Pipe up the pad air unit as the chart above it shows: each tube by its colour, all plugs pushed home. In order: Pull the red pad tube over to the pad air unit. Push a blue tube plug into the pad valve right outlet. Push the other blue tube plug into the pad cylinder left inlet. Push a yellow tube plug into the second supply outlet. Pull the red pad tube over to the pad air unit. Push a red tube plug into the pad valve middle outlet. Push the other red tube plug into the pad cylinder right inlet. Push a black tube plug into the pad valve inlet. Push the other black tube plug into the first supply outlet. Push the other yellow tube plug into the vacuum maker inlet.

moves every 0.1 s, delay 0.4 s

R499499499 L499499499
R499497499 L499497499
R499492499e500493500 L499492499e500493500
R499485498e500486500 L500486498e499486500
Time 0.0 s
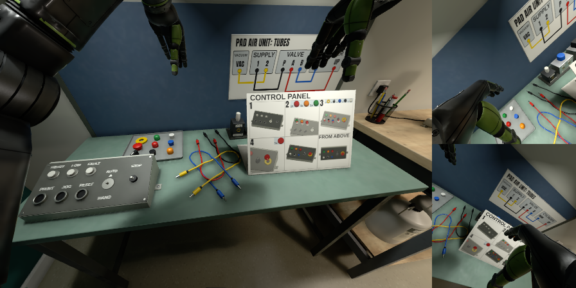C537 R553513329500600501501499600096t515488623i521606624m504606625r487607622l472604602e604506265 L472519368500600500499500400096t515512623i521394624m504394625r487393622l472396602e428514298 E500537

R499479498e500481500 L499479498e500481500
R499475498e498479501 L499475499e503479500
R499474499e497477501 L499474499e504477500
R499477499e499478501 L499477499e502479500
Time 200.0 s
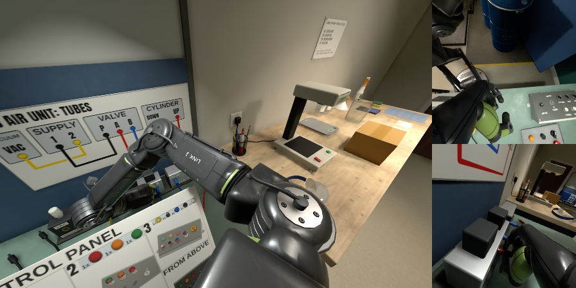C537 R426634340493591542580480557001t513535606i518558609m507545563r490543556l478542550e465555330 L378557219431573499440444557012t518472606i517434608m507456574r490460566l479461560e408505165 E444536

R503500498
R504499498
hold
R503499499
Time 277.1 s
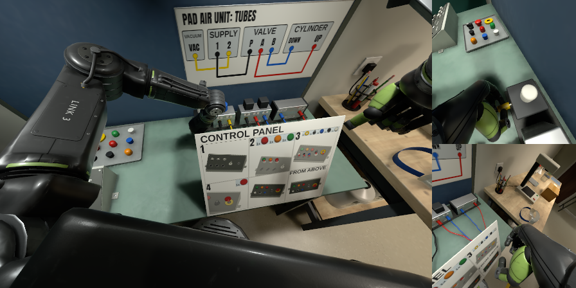C555 R570557301476597505589520542014t517527606i517568607m506543574r490540566l479539560e621514245 L484628361523587543592466521001t516464605i518442608m507454563r490457556l478458551e436542324 E510555

hold
hold
hold
L499498501
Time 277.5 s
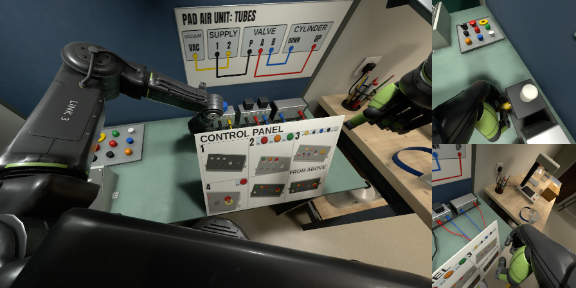C555 R570557301476597505589520542014t517527606i517568607m506543574r490540566l479539560e621514245 L483628362525586545593465515001t516464605i518442608m507454563r490457556l478458551e434542324 E510555

L499498498
L499498497
hold
Lt504483490i504518488
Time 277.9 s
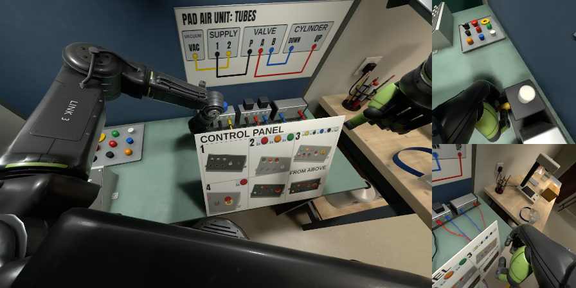C555 R570557301476597505589520542014t517527606i517568607m506543574r490540566l479539560e621514245 L483628362525587543592465517001t516464605i518442608m507454563r490457556l478458551e435542324 E510555

Lt504487493i503514491m500500499r500500499l500499499
L499498499
L498498503498503500500t504485492i504516490
L497497507496504499500t504483490i504518488l501500501
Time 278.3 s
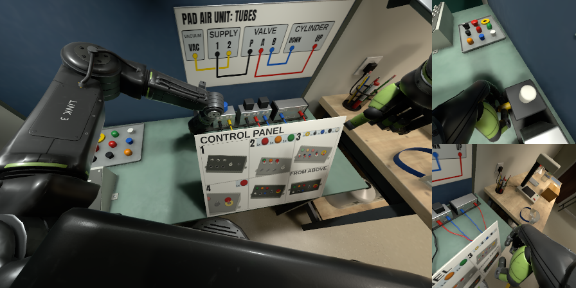C556 R570557301476597505589520542014t517527606i517568607m506543574r490540566l479539560e621514244 L484628361525587544592465517001t517464606i518442608m507454563r490457556l478458551e434542323 E510555

L498497507496499499500t504481489i505519487m500500501
L499497507498494500500r500500501
L500498507502493500500i505519486e509498501
L500499507506495501500t505482489
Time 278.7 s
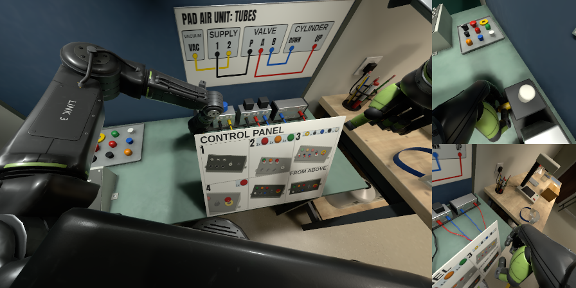C556 R570557301476597505589520542014t517527606i517568607m506543574r490540566l479539560e621514244 L483628361526588541593466515002t517465606i518442608m507454562r490457555l478457550e434542323 E510555

L499500507508499501500
L498501508508503501500
L496500508504506500500
L495499508500507500500
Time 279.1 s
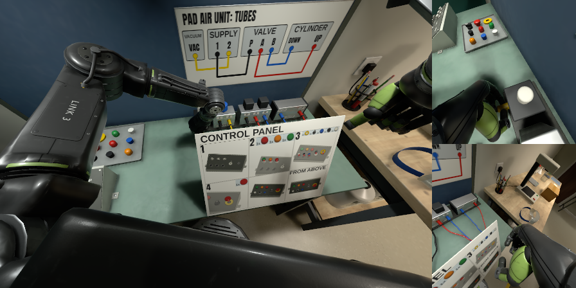C555 R570557301476597505589520542014t517527606i517568607m506543574r490540566l479539560e621514245 L484628362523588542591466522001t516464605i518442608m507454563r490457556l478458551e436542324 E510555

L496498509497502500500
L498498509496497500500t503482489i504519487
L498498509
hold
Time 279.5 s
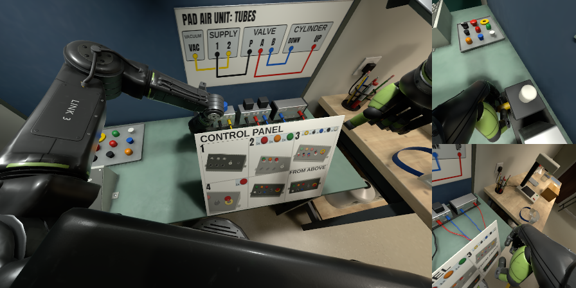C555 R570557301476597505589520542014t517527606i517568607m506543574r490540566l479539560e621514245 L483628363525585547593465514001t516464605i518442607m507454563r490457556l478458551e436541324 E510555

hold
L497499509503502500500
L496499509504504500500
L497500509504500500500
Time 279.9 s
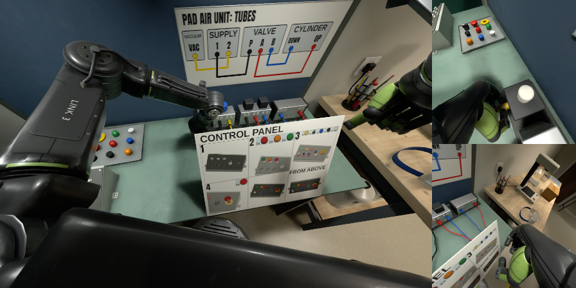C555 R570557301476597505589520542014t517527606i517568607m506543574r490540566l479539560e621514245 L483628363524587543592466517001t516464605i518442607m507454563r490457556l478458551e435542324 E510555

L498500510504495501500
L499499510500493500500
L499497510495494499500
L498497510493499498500
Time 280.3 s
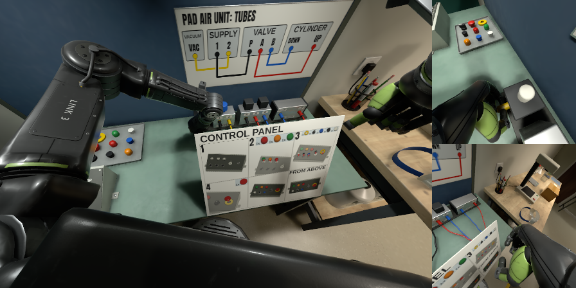C555 R570557301476597505589520542014t517527606i517568607m506543574r490540566l479539560e621514245 L483628363526586545593465513001t515464605i518442607m507454563r490457556l478458551e435541324 E510555

L497496510494504498500
L496497510498507499500
L496497510502508500500
L496498510504503501500
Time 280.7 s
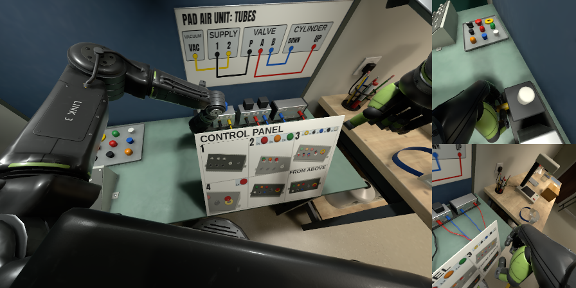C555 R570557301476597505589520542014t517527606i517568607m506543574r490540566l479539560e621514245 L483628363522587544591466523001t514464604i518441607m507454563r490457556l478458551e436542325 E510555

L497499510505497501500
hold
hold
hold
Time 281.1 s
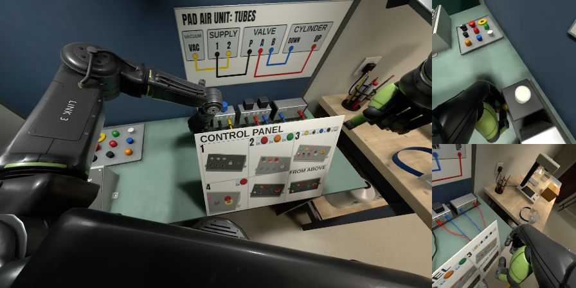C555 R570557301476597505589520542014t517527606i517568607m506543574r490540566l479539560e621514245 L483628363527588539593465515001t514464605i518442608m507454563r490457556l478458551e434542324 E510555

L497498510499503500500
L496497509497504499500
L497497509497500499500
L498497510498495500500
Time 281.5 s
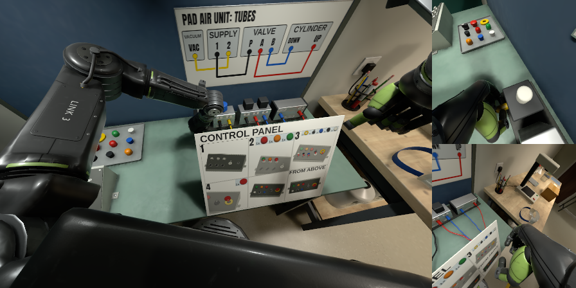C555 R570557301476597505589520542014t517527606i517568607m506543574r490540566l479539560e621514245 L483628364525587543592465517001t514464604i518442607m507454563r490457556l478458551e435542325 E510555

L499498510502493501500
L500499509507494501500
L499500509508499501500
L497500509507504501500e502496500
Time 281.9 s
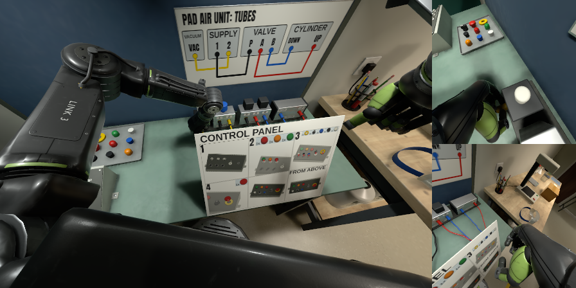C555 R570557301476597505589520542014t517527606i517568607m506543574r490540566l479539560e621513245 L483628363526589538592466518001t514464604i519442608m507454563r490457556l478458551e434542324 E510555

L496500509504507500500
L495499509500507500500
L496499510498503500500
L498498510497498500500
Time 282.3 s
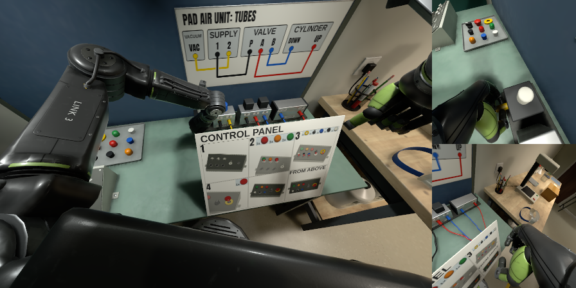C555 R570557301476597505589520542014t517527606i517568607m506543574r490540566l479539560e621514245 L484628364522586546592465520001t513464604i519441607m507454563r490457556l478458551e436543325 E510555

L498498510498497499500
hold
hold
L498498505
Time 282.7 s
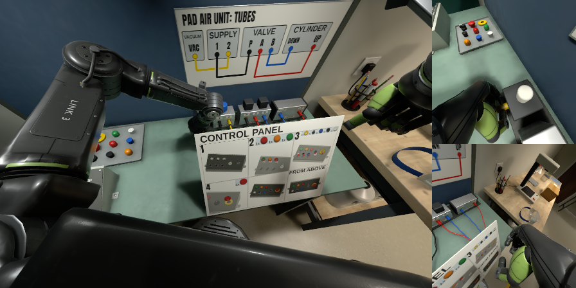C555 R570557301476597505589520542014t517527606i517568607m506543574r490540566l479539560e621514245 L483628364525586544593466515001t514464604i518441607m507454563r490457556l478458551e435542324 E510555

L499498501
L499498501
hold
hold
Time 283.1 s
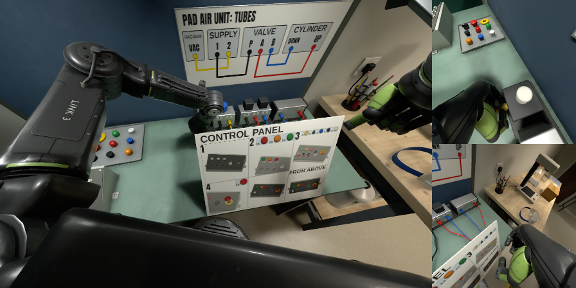C555 R570557301476597505589520542014t517527606i517568607m506543574r490540566l479539560e621514245 L483628364525587543592465518001t514464604i518441608m507454563r490457556l478458551e435542324 E510555

L499498498
L500498495
L500498495
hold
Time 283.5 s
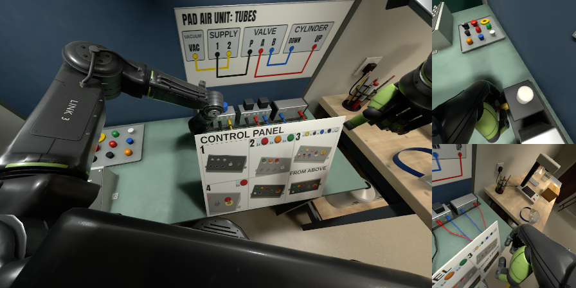C556 R570557301476597505589520542014t517527606i517568607m506543574r490540566l479539560e621514244 L483628362525587543592465517001t515464605i519442608m507454563r490457556l478458551e435542323 E510555

hold
L499498498
hold
hold
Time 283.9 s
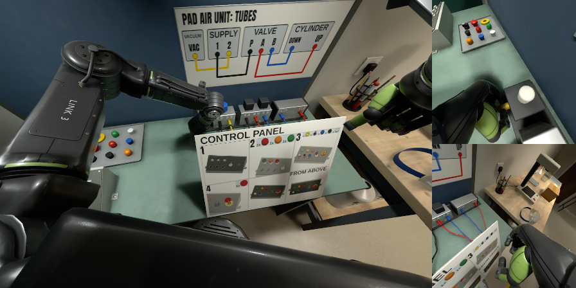C556 R570557300476597505589520542014t517527606i517568607m506543574r490540566l479539560e621514243 L484628361525587544592465517001t516464605i519442608m507454563r490457556l478458551e435541323 E510555

hold
Lt503484491i503517489
Lt501493496i501508496
Lt500501500i500499500
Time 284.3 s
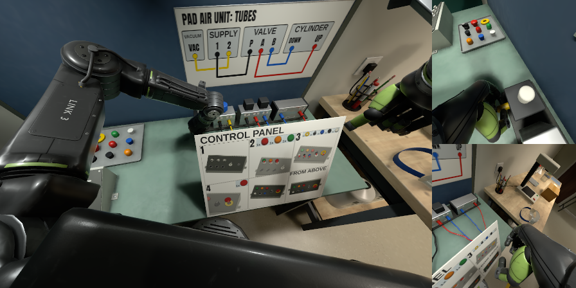C556 R570557300476597505589520542014t517527606i517568607m506543574r490540566l479539560e621514243 L483628361525587543592465517001t516464605i519442608m507454563r490457556l478458551e435541323 E510555

Lt500503500i500497500
Lt500505500i500495500
Lt500509500i499492499m500501504r500502503l500502502
Lt501507501m500502507r500503504l500501503
Lt501504501i499496500m500502507r500502507l501502505
Lm500501507l500501503
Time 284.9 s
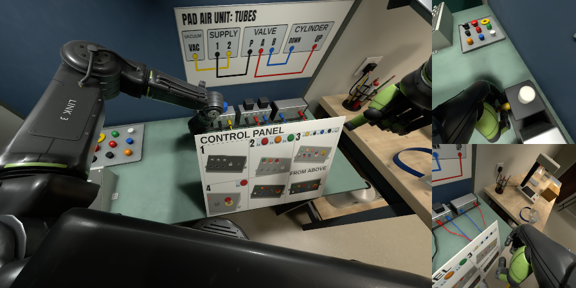C556 R570557300476597505589520542014t517527606i517568607m506543574r490540566l479539560e621514244 L483628361525587543592465517005t516467605i519439608m507454563r490457556l478458551e435541323 E510555

L499496497r500500504
L497492495l500500502
L494484493m500500501r500500502
L490477491r500500502
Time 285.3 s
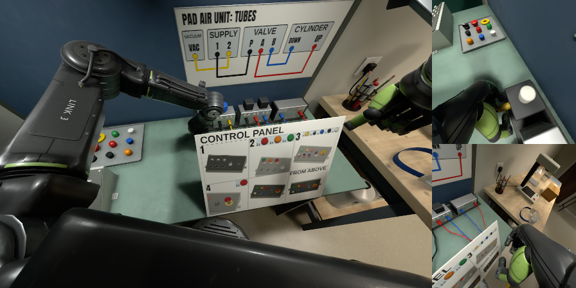C556 R570557301476597505589520542014t517527606i517568607m506543574r490540566l479539560e621514244 L483628361525587543592465517015t516474606i518432608m507457570r490460562l479460555e435541323 E510555

L482471487m500500501l500500502
L474468483
L465469479500495500500
L459472476500488500500l501501501e466483483
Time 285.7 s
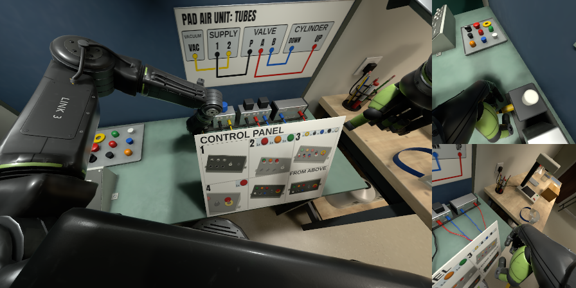C556 R570557301476597505589520542014t517527606i517568607m506543574r490540566l479539560e621514244 L482623359525587544592465517015t517474606i517432608m507457574r490460565l478460557e433539322 E510555

L454478475500483501500e465486481
L451484475500480501500e463492479
L451487475500479500500e463496477
L454488477500479500500
